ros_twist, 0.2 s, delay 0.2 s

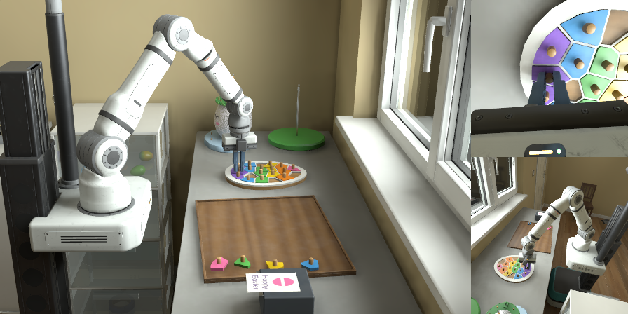R 453 340 37, -1 0 -100, 98 20 -1, 11. Camera 407 -1610 809, 2 94 -35, 100 -2 0

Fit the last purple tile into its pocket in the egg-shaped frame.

twist: {linear: {x: 0.000, y: 0.000, z: 0.000}, angular: {x: 0.00, y: 0.00, z: 0.00}}
gripper: {position: 0.025}
